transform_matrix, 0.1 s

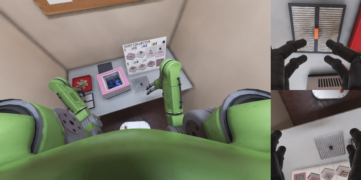R 347 -175 1032, 0 0 -100, 0 100 0, 126, tips 18 -74 147, 18 74 147, -18 74 147, -18 -74 147. L 360 434 899, 0 0 -100, 96 27 -1, 36, tips 19 26 146, 18 -26 147, -18 -26 147, -18 26 147. Base. Camera 92 -2 1622, 41 -2 -91, -5 -100 0
right matrix: -1.000 0.000 -0.002 0.347 0.000 1.000 0.000 -0.175 0.002 0.000 -1.000 1.032; gripper: 0.126; thumb: 0.018 -0.074 0.147; index: 0.018 0.074 0.147; middle: -0.018 0.074 0.147; ring: -0.018 -0.074 0.147
left matrix: -0.266 0.964 -0.004 0.360 0.964 0.266 -0.004 0.434 -0.003 -0.005 -1.000 0.899; gripper: 0.036; thumb: 0.019 0.026 0.146; index: 0.018 -0.026 0.147; middle: -0.018 -0.026 0.147; ring: -0.018 0.026 0.147
base: 0.000 0.000 0.000

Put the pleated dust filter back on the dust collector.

right matrix: -1.000 0.000 0.000 0.347 0.000 1.000 0.000 -0.174 0.000 0.000 -1.000 1.032
left matrix: -0.264 0.964 -0.004 0.360 0.964 0.264 -0.004 0.433 -0.003 -0.005 -1.000 0.890; gripper: 0.028; thumb: 0.019 0.021 0.146; index: 0.018 -0.021 0.147; middle: -0.018 -0.021 0.147; ring: -0.018 0.021 0.147
